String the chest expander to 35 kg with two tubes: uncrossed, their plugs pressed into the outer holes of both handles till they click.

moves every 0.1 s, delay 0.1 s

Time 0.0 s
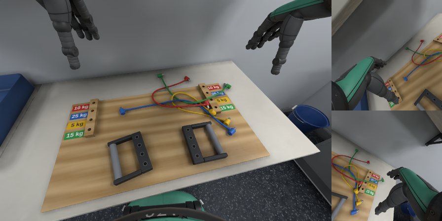C552 R566542326499600500494500600096t515488623i521606624m504606625r487607622l472604602e624542259 L462532314500600500507500400096t515512623i521394624m504394625r487393622l472396602e396483236

hold
Rt507504501i500503499m500501500
Rt537527501i501509496m500509499r500504499
Rt558557487i503525486m500522495r499513495l497504497
Rt550581467i505530479m500538483r497528485l494509493
Rt509587453i504527478m500535479r496531480l490516486
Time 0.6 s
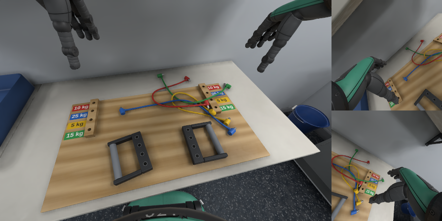C552 R566542326499600500494500600088t553513623i522615620m504617624r487612620l471605602e624542259 L462532314500600500507500400096t515512623i521394624m504394625r487393622l472396602e396483236

Rt485561464i503516485r496521484l491516485
Rt480531482i501505494l494508492
Rt488509496i499500500m501500500
Rt495494506i493474520m500478515r500489509l499499501
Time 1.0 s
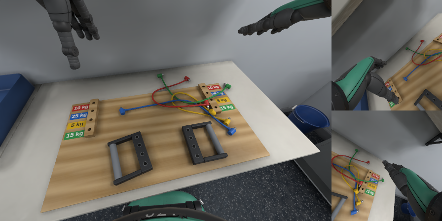C552 R566542326499600500494500600032t563599576i526641600m504651604r483642601l462619590e624542259 L462532314500600500507500400096t515512623i521394624m504394625r487393622l472396602e396483236

Rt492479512i491441528m500424517r502450521l502476513
Rt482466511i493420520m501400482r506410500l511437506
Rt468459500i497438506m502423454r507415460l515425477
Rt465457495m502468456r505452447l511450456
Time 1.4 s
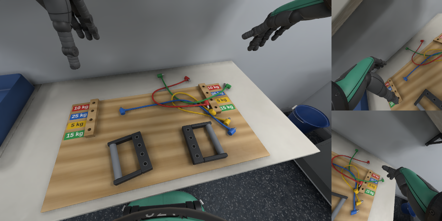C552 R566542326499600500494500600000t557588586i517586629m504575619r485588620l466589605e624542259 L462532314500600500507500400096t515512623i521394624m504394625r487393622l472396602e396483236

Rt469458495i500488498
Rt472459492i500493498l503499484
Rt474460491i499494498m500500498r500500497
Rt475460491 Lm500502500
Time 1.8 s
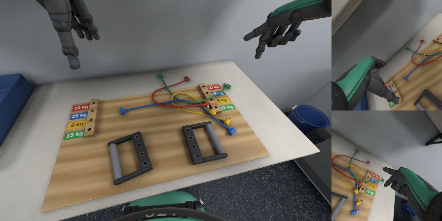C552 R566542326499600500494500600000t552587591i515560628m506543575r490540568l477539561e624542259 L462532314500600500507500400096t515512623i521394624m504394625r487393622l472396602e396483236

Rt486457484i498497499r500500499 Li498500500m500519499r500511501l500502501
Rt489469495i498497499 Li496500500m500544485r500542494l502524507
Rt495489498i497502500 Li495500500m501555462r502563467l506554496
Rt495493499i497501500 Lm502540456r503550448l507561468
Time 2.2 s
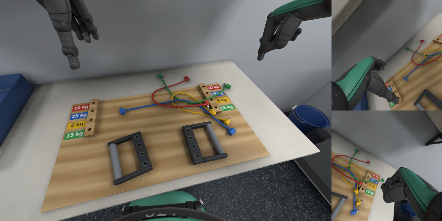C552 R566542326499600500494500600000t531552582i517548624m506543574r490540566l478538560e624542259 L462532314500600500507500400091t515512623i519394624m504417622r487410622l472403606e396483236

Rt497496499 Li498500500l505538455
Rt499498499i498500500 Lm501504488l501511465
Rt500498499i498500500 Lm501501494l500500486
Rt498499499 Lm500500495r500500495l501500495
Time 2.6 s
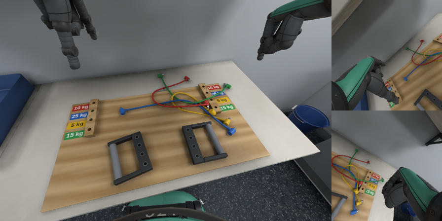C552 R566542326499600500494500600000t526544581i517549625m506543574r490540566l478538560e624542259 L462532314500600500507501400072t515512623i516395624m506456579r490460571l479462566e396483236

Ri499499500 L499499500l501499497
Rt498500500 L496498501501499500500r500500498l501500498
Rt498500500 L490496502501497499500r500500499l500499499
L483494502502495498500e493505489
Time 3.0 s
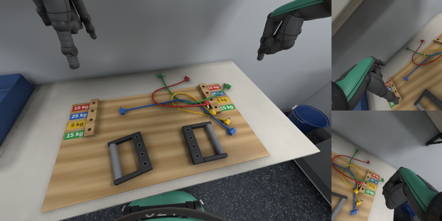C552 R566542326499600500494500600000t524543580i517547624m506543574r490540566l478538560e624542259 L461532314500600501508501400072t515512623i515395624m506456574r490460567l479462560e395483236

Rt498501500i499501500 L476492503503494497500e490508484
L470491503505493496500e488511480
Ri500502501 L466490503505492496500e485516480
Ri500502501 L462491502505490495500e483519479
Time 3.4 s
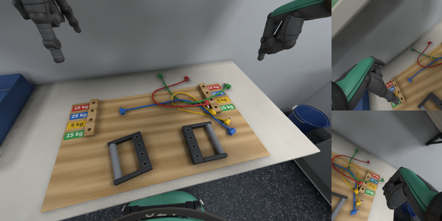C552 R566542326499600500494500600000t522544580i518546624m506543574r490540566l478538560e624542259 L451528315505600506517505402072t515512623i515394624m506456574r490460566l479461560e390488228

L460493501505490493500e482524478
L460495500505490491500e481529478
L462499500505491491500e482534481
L465505500504492490500e482541486
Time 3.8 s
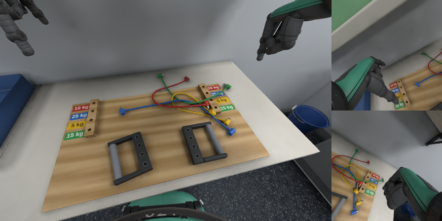C552 R566543326499600500494500600000t521544580i518548625m506543574r490540566l478538560e624543259 L436526316514598514530509405072t515512623i515394624m506456574r490460566l479461560e382500220

L470512502503494489500e482547491
R500499500 L477520505501496489500e484550500
L487529508499498490500e487552510
L500537511497500491500e490552519
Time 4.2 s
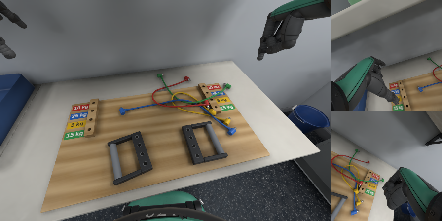C552 R566542326499600500494500600000t521544580i518548625m506543574r490540566l478538560e624542259 L426530317526595519538508408072t515512623i515394624m506456574r490460566l479461560e377515218

L513542513495503492500e496549528
L525544514494506495500e501547535
L537542514494508498500e506543542
L548541512494510500500e511539547
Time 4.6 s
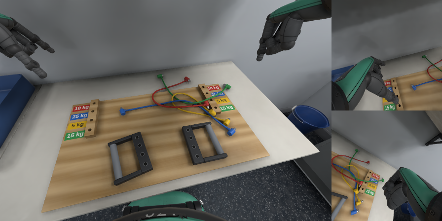C552 R566543326499600501494499600000t521544580i518548625m506543574r490540566l478538560e625542259 L431546322538592512535498406072t515512623i515394624m506456574r490460566l479461560e375535229

L556535510495513502500e516531549
L561531506496514505500e520523550
L562526502498515508500e523516549
L561522498500515509500e526509547
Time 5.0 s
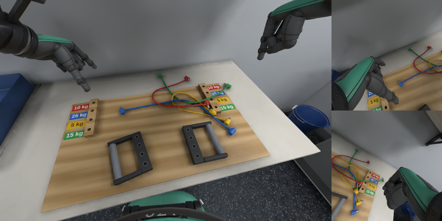C552 R566542326499600500494500600000t521544580i518548625m506543574r490540566l478538560e624542259 L452560325536593499519492402072t515512623i515394624m506456574r490460566l479461560e381548248

L558518495501515510500e527504543
L553515492502514511500e527500540
L548513491503513511500e526496535
L541512490504512511500e525494530
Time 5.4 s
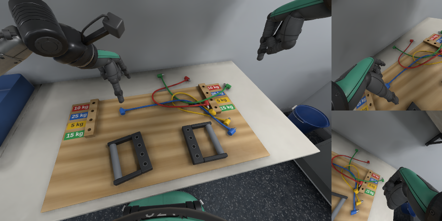C552 R566542326499600500494500600000t521544580i518548625m506543574r490540566l478538560e624542259 L474568324521598494500494400072t515512623i515394624m506456574r490460566l479461560e392550266

L534509490504510510500e522492525
L527508491504509509500e519493520
L521506492503507507500e516494516
L515504495503505505500e512495511
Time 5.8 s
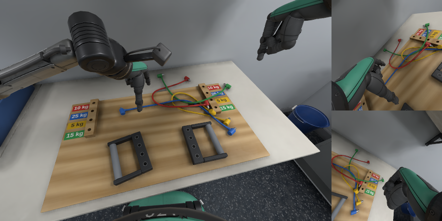C552 R566542326499600500494500600000t521544580i518548625m506543574r490540566l478538560e624543259 L488573320506600497485498401072t515512623i515394624m506456574r490460566l479461560e401547277

L509503496502503503500e508496507
L504501498501502502500
hold
hold
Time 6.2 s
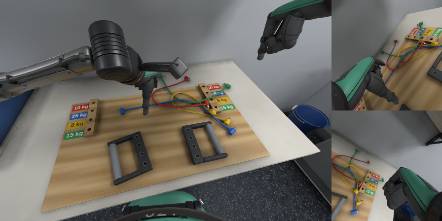C552 R566542326499600500494500600000t521544580i518548625m506543574r490540566l478538560e624542259 L492574318500600500480500402072t515512623i515394624m506456574r490460566l479461560e404545280

hold
R503500499 L512501503500498500500t500495501i500505501
R507500498 L526503507500496500500t500489502i500510502
R512500497 L542506512500492500500t500489501i500512501
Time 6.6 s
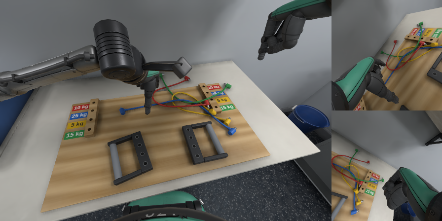C552 R567542326499600500494500600000t521544580i518548625m506543574r490540566l478538560e625542259 L495574319500600500482500402067t515509624i515398625m506456574r490460566l479461560e406546281

R515500496 L550508515500489500500t500487500i500513500
R515500495 L554510516500486500500t500490500i500511500
R515500495 L554512515500486500500t500489500i500512500e562500518
R515500496 L551516514500487500500t500488500i500512500e558500512
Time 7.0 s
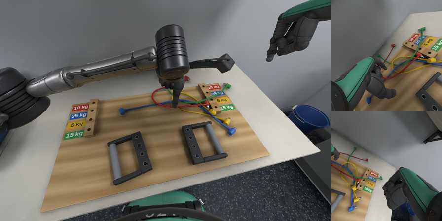C552 R572542324499600501494499600000t521544580i518548625m506543574r490540566l478538560e628539252 L514578325500600499497499400044t515494625i515414625m506456574r490460566l479461560e426547291

R513499496 L545518513501490499500t500489500i500512500e551502506
R510499497 L531520510501493499500t500490500i500512500
R506499498 L518519506t500491500i500512500
R503500499 L508514503t500491500i500505500
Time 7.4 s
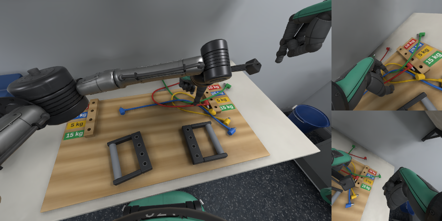C552 R577542323500600501494499600000t521544580i518548625m506543574r490540566l478538560e630529240 L530585330500600500510500400023t515481625i516429626m506457574r490460566l479461560e447548294

R501500499 L504509501t500490500i500506500
Lt500497499i500505499r500500499l500500499
L501501500500499500500t500499500i500503500
Lt500499500i500501500
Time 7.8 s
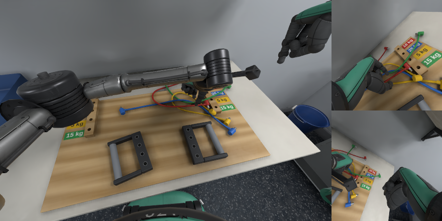C552 R578542323499600501494499600000t521544580i518548625m506543574r490540566l478538560e631524236 L532588330500600500510500400011t515472624i516437625m506457574r490460566l479461560e449550294

Lt500494499i500505499m500500499
L499500500t500498500i499500500m500500501r500500501
Lt500499500m500500501
hold
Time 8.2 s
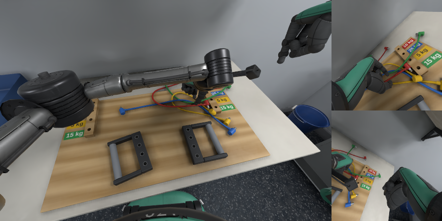C552 R578542323499600501494499600000t521544580i518548625m506543574r490540566l478538560e631524236 L532588330500600500511500401007t515470624i515438625m506457574r490460566l479461559e450550294

R501499500499500500500 Li500499500
hold
R500500500
hold
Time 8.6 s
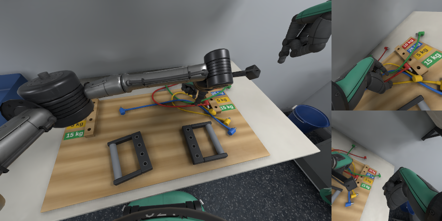C552 R578542323499600500494500600000t521544580i518548625m506543574r490540566l478538560e631525237 L532588330500600500510500401008t515470624i515437625m506456575r490460566l479461559e449550293

L498503501t500497499i500502499m500500499
L495510504t501493498i501507498m500500498r500499498l500500499
L491519507500501500500t500498500i500501500m500500499r500499500l500500501
L489527509t500496499i500503499m500500499r500500499l500500499
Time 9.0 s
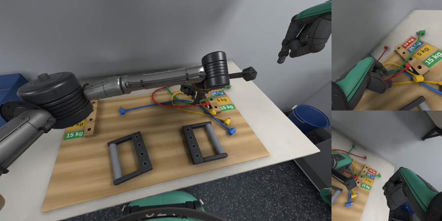C552 R578542323499600500494500600000t521544580i518548625m506543574r490540566l478538560e631525237 L531591332500600500510500401002t516466623i516441624m506456573r490460565l479461559e449551293

L490529508t500494498i501506498m500500497r500500497l501500497
L493523505t499503501i499497501m500500501r500500501l500500501e494506498
L497514502t500501501i500498501m500500501r500500501l500500501
L499508501t500505502i499494502m500500502l500500502
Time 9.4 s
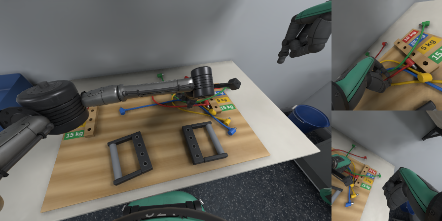C552 R578542323499600500494500600000t521544580i518548625m506543574r490540566l478538560e631525237 L527601334500600500509500400001t515465623i516442624m506457573r490460565l479461558e445555292

L500505500m500500501
hold
Lt500502500
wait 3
Lt500499501i500503500
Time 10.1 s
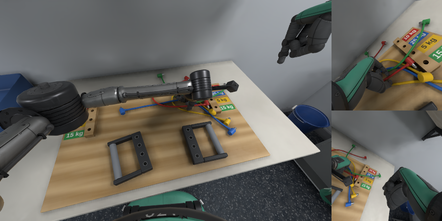C552 R578542323499600500494500600000t521544580i518548625m506543574r490540566l478538560e631525237 L527603334500600500510500400005t515467624i516438625m506457574r490460566l479461559e445555292

Lt499497500i500505500
Lt500496500
Lt500495500i501505500
Lt500496500i501505500
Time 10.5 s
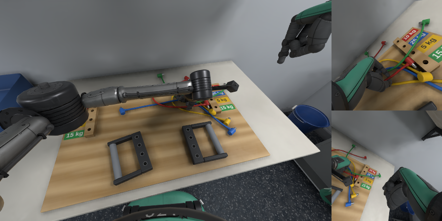C552 R578542323499600500494500600000t521544580i518548625m506543574r490540566l478538560e631525237 L527602334500600500509500400000t515464624i516442626m506457574r490460566l479461559e445555292

Lt500496500i501505500
Lt500495500i501507499
Lt500493499i501507498
Lt500491499i501507498
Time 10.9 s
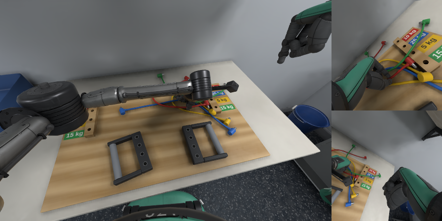C552 R578542323499600500494500600000t521544580i518548625m506543574r490540566l478538560e631525237 L527603334500600500509500400000t515463626i516445626m506457574r490460566l479461559e445555292

Lt500492498
Lt501485495i502515495m500500498r500500498l500500498
Lt502478491i504523491m500500497r500500497l501500497
Lt502476490i504525490m500500497
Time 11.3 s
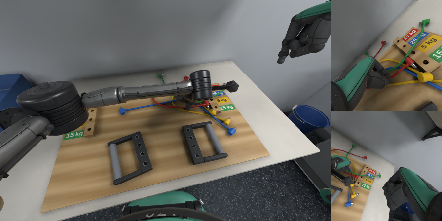C552 R578542323499600500494500600000t521544580i518548625m506543574r490540566l478538560e631525237 L527603334500600500510500400000t515462626i516445626m506456572r490460564l479461558e445555292

Lm500500497r500500497l501499497
Lt502475490m500500497r500500497
Lm500500497l500500498
Li503523490m500500497r500500497l500500498
